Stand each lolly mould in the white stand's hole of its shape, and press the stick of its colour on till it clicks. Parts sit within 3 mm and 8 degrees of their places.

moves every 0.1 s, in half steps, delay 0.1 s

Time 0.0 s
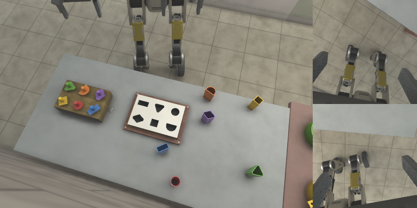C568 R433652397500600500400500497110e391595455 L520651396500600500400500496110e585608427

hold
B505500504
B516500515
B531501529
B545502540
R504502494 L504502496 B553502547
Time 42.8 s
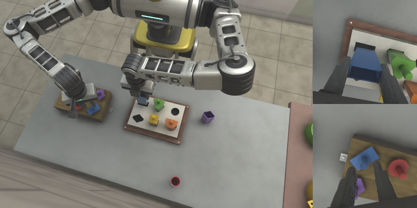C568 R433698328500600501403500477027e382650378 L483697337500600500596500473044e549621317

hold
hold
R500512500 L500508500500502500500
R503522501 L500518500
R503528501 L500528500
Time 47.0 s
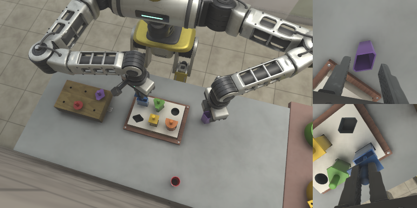C568 R483694336500600500420500560013e413645349 L549701319500600500520500402045e615638347

R500534500 L498514501
R500532500 L498516501
R500532500 L500518500
R498530501 L500518500
R498532501 L500518500
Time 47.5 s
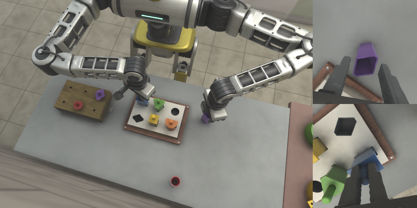C568 R483701336500600500420500560013e412650349 L549705319500600500520500402045e615639346

R498526501 L500516500
L500512500e496496497
R498514501 L501510497
R498504501 L501506497
R498502501
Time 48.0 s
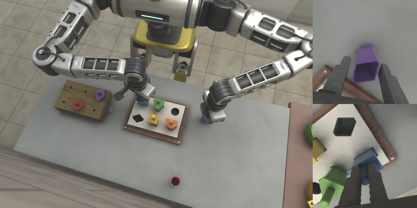C568 R483702336500600500420500560013e412651349 L549709319500600500520499402045e615639346

hold
R498502501500500500514 L500500500500500500483
hold
hold
hold
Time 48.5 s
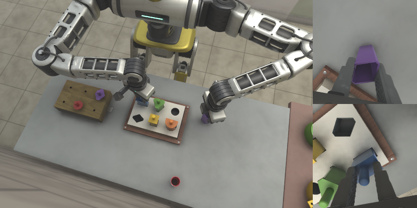C568 R483702337500600500420500560027e412651349 L549709319500600500520500402031e615639346

R502496499 L500498500
R502484499 L500486500
R500468500 L496470500
R496450502 L480446501
R490440503500502500500 L464426500500498500500
R467454505500508500500e473470513 L446418500
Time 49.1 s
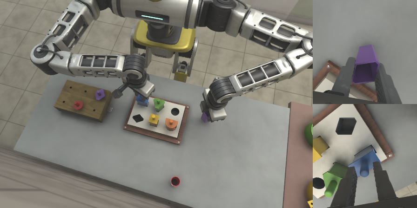C568 R483695337500600500420500560027e412647349 L547702319500600500520500402031e614637345

R442476509500514500500 L435422499500498500500
R418492514500518500500 L426426499500498500500
R402500518500520500500 L421432499503498501500
R394502520502520499500 L412446499501496502500e424450455
R394506520503518501500 L406460500
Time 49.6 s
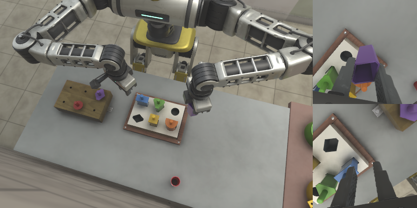C568 R466689340500600499428501570027e396644359 L529681319500600500522500402031e600625333

R400524519501518502500 L400478501500498500500
R411542515500518500500 L397494500500498500500
R434546511500514500500 L394502499500496500500
R457536508501510502500 L397502500e399484477
R479520504501506502500 L399504499499498503500
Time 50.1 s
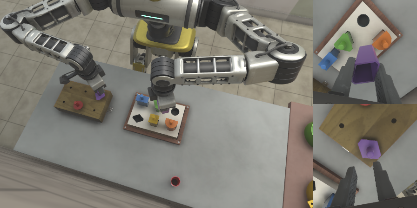C568 R440696344501600500441501581027e379648382 L502676319501600500525500403031e573616322

L403510499499496503500
L424532500
L448556499500498500500
L475576499500496500500
L493582499
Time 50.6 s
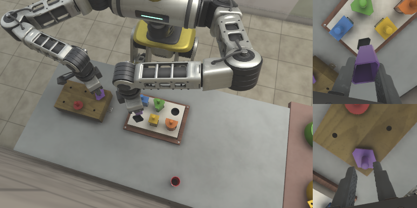C568 R438699345500600500443500582027e378649385 L479683320501600500528500404031e550618318

L500566500
L500540500498498501500
L500518500
hold
hold
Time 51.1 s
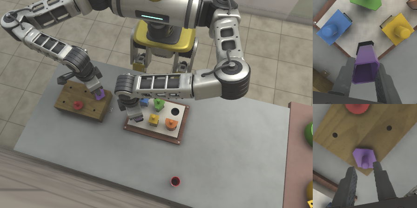C568 R438699345500600500443500582027e378649385 L478697320500600500530500405031e548625316

hold
hold
R500512500 L502508499
R500522500e497502504 L502518499
R500528500 L501526502
R500528500 L499532503
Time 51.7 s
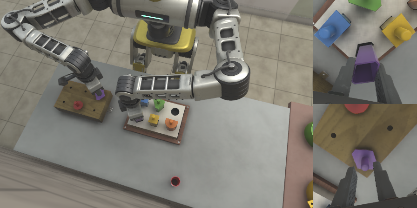C568 R438702345500600500443500582027e378650385 L478700319500600499530499405031e548627316

R500528500 L500534500
R500524500 L499530498
R500518500 L498520501
R500512500500500500482 L500512500500500500514
R500506500 L500506500
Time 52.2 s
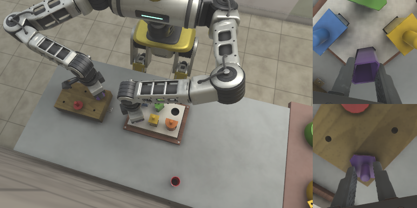C568 R438708345500600500443500582027e378652385 L478707320500600500530500405031e547630315

hold
hold
R500498500 L501498502
R500488500500500500495 L501486502
R500470500 L502468499e506480504
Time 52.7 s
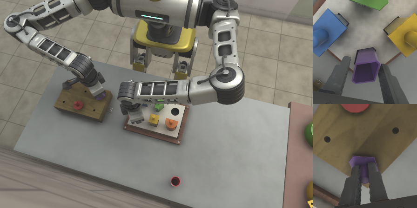C568 R438708345500600500443500582013e378653385 L478708320500600500530500405045e547630315

R500444500 L504444494500502500500e513466507
R502422499500498500500 L508428485e520462508
R509420496500484500500 L522438464500506500500
R521432487500466500500 L535460440500508500500
R538458477500450500500 L546482421502510499500
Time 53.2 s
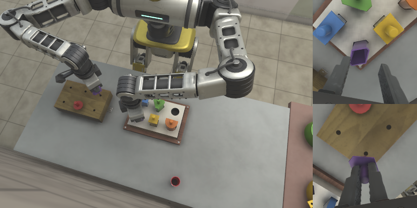C568 R439693344500600500439500579013e378646383 L481693316500600499527499404045e551623316

R553480467500438500500 L552494411500510500500
R563494461500432500500 L554502408500510500500
R571498458500432500500 L555502405500510500500
R572502457500434500500e560494432 L556502407500510500500
R572502455500432500500 L554500408500512500500
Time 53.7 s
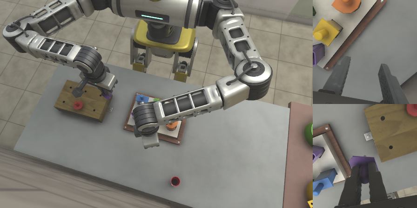C568 R453686335500600500406500533013e389644366 L494691292500600500518500402045e562626316

R572500455497432499500 L554502408500512500500
R571500458499432498500 L554508408500510500500
R565500461500432500500 L550526412498510501500
R555500466498436501500 L544542422497510499500
R538500477497448499500 L534544443499508498500
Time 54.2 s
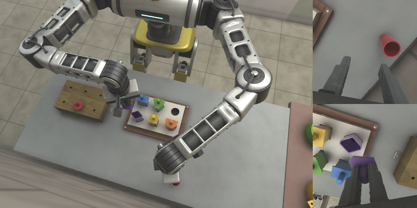C568 R473687324500600501405500470013e407643352 L509693266499600501509501400045e563632315

R522500487499464498500 L520536463500506500500
R510500493500480500500 L507520483498504501500
L502506495
hold
hold
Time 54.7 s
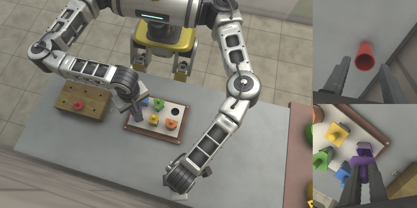C568 R479687320500600500418500443013e413643348 L515701257500600500504500400045e559638314

R498512501
R497526499
R497542499
R498550501 L500502500
R500544500 L500508500
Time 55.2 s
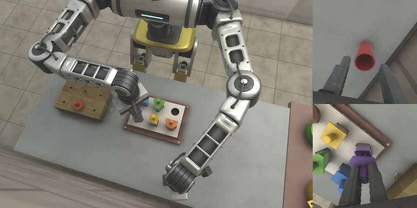C568 R478694320500600500418500443013e412647349 L515701257500600500504500400045e559638314

R500534500 L500514500
R500524500 L500516500
R500520500 L500516500
R500522500 L500518500500498500500
R500524500 L500520500
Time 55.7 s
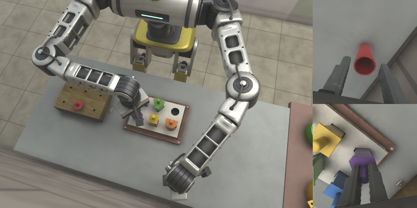C568 R478701320500600500418500443013e412650349 L515704257500600500504500400045e559639314

R500522500 L500518500
L499514498
R498512501 L498510496
R498502501 L499508498
R498500501
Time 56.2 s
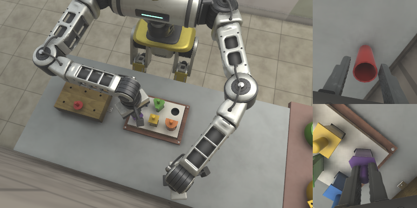C568 R478702320500600500418500443013e412651349 L515708257500600500505500400045e558642314

hold
R500500500
R500500500500500500514 L500500500500500500485
hold
hold
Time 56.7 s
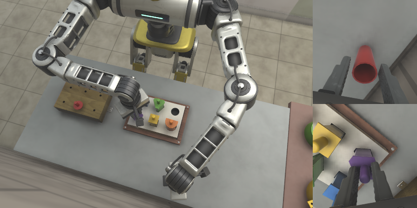C568 R478702320500600500418500443027e412651349 L515709257500600500505500400033e558642314

hold
R500498500 L500498500
R499488498 L499484503
R499472498 L500466509
R498452501 L501440529500502500500
R495442503500502500500 L501420551
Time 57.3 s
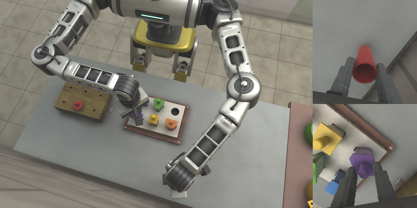C568 R478697320500600500418500443027e412649349 L515704259500600500504500400033e560640314

R477452507500510500500 L502414566500504500500e554442518
R455472509500516500500 L503418577e551444521
R428488514500520500500 L502424584502502499500
R411496518500522500500 L502430589502502499500
R403500520500524500500 L504448597502504499500
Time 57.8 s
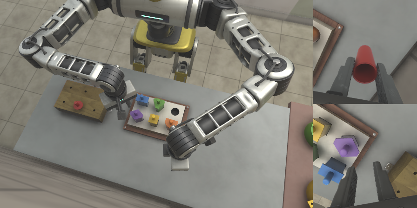C568 R466688322500600499411500454027e404645354 L515682279500600499502499400033e574626319

R401502521503524501500 L503468604502504499500
R401502521503524501500 L501486609502504499500
R401500521500524500500 L503496613502504499500e533486521
R401502521500524500500 L503500613503504501500e530486521
R401510521501524502500 L501506609501504502500e521490516
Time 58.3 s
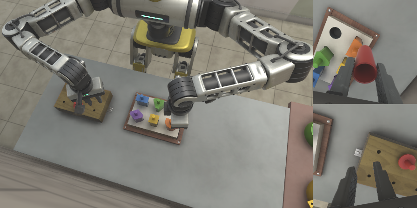C568 R438688328501600500403500476027e385646372 L516676308500600499498499400033e585620325

R409528519501522502500 L501526591500504500500e512500505
R420544518500522500500 L502550571502504499500e503512496
R441542512500518500500 L500576540e496526488
R462532508501512502500 L499588516503504501500e492536484
R481518503 L500572504
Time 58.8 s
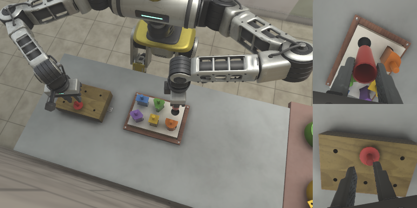C568 R417698333500600500400500496027e375649392 L516691327500600500494500400033e587623325

R496506500500502500500 L500546500
L500522500
hold
R500500500
hold
R500502500 L500502500
R502510499 L499508498
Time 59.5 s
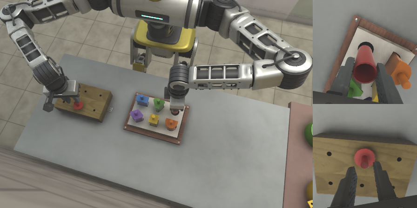C568 R416698333500600500400500497027e375649392 L517697327500600500493500400033e587627324

R502522499 L501516497
R501528497 L501526497
R500530500 L500532500
R500528500 L500532500
R500526500 L500530500
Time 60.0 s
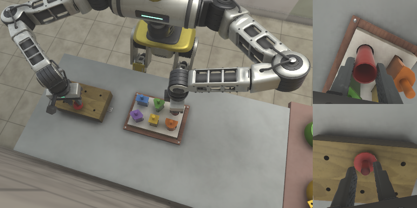C568 R416704333500600500400500497027e375651392 L517703327500600500493500400033e586629323

R500518500 L500522500
R500512500 L500512500
L500506500
hold
hold
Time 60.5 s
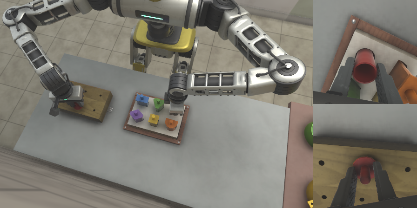C568 R416709333500600500400500497027e375652392 L517708327500600500493500400033e586632322

R500500500500500500482 L500498500500500500514
hold
L500500500
hold
R500498500 L500498500
R500484500500500500495 L500486500
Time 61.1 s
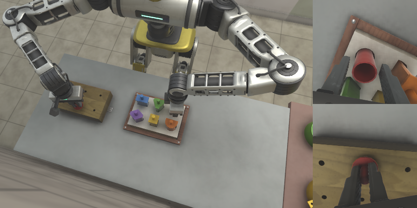C568 R416709333500600500400500497013e375652392 L517708327500600500493500400047e586632322

R500466500 L500468500
R500438500e498472496 L502442499e508466512
R504414500 L505422497
R522402500 L522424491
R541404497 L543442483500502500500
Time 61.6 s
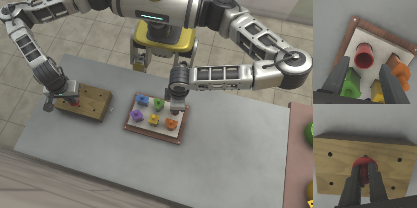C568 R416696333500600500400500497013e375647392 L517696326500600500493500400047e588626324

R567422495 L568466470
R589446495 L589486462500500500540
R602472494 L597498458499500498540
R606490494e548480427 L597502458499502498540e564528560
R609498495e553466431 L597502458500502500523e556528562
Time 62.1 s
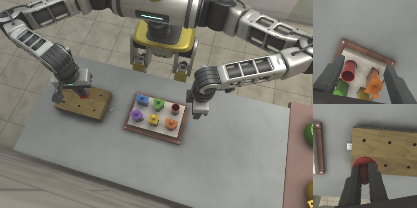C568 R436677331500600500400500497013e382641376 L536687318499600500492500400077e606629338

R611500494e561468434 L598500460e547528557
R611500494e569482432 L595500461
R609500495e577488435 L585500464
R608502493e584486440 L563500473
R608502493 L538500483
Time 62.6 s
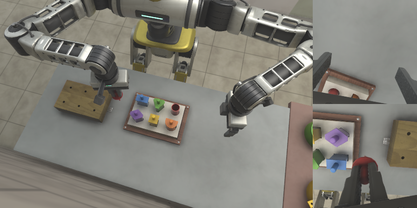C568 R466677330500600500400500497013e401634357 L562687307499600500492500400100e619636353

R609500495 L518500491
R609498495
R609500495
R606504494
R600522495
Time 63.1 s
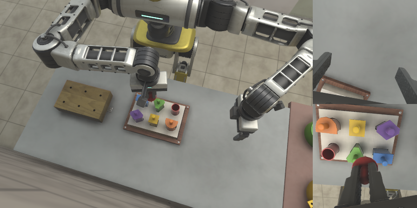C568 R500677328500600501400500497013e433631343 L568687305499600500492500400100e620638355

R589538495
R561542496
R532536497
R513520498499502498500
hold
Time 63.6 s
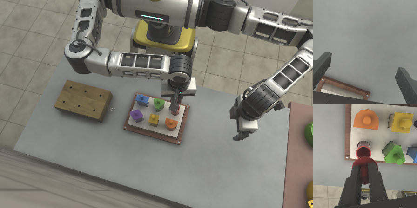C568 R517686327500600500400500497013e446635341 L568687305499600500492500400100e620637355

R500502500
hold
hold
hold
R497512499500498500500
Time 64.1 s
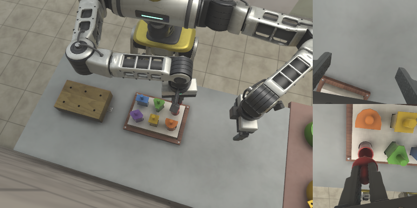C568 R517687327500600500400500498013e446635341 L567687305499600500492500400100e620638355

R497526499500496500500
R498542501500496500500
R498550501
R498544501
R500534500
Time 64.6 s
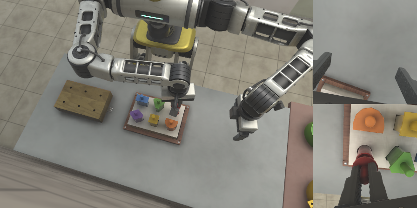C568 R517696327500600500400500495013e446639341 L567687305499600500492500400100e620638355

R500524500
R500520500
R500522500
R500524500
R500524500
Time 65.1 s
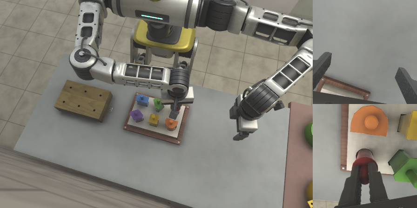C568 R517702327500600500400500495013e446643341 L567687305499600500492500400100e620637355

hold
R500512500 L501502497502502499500
R498502501500500500514
R498500501 L499500498500500500500
hold
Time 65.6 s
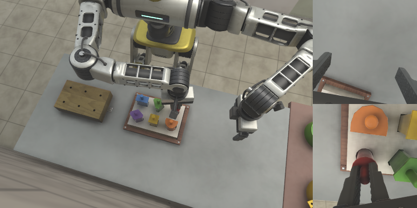C568 R517702327500600500400500495026e446643341 L568687305500600500491500400100e620637354

hold
R502496499
R502486499
R500470500
R496442500
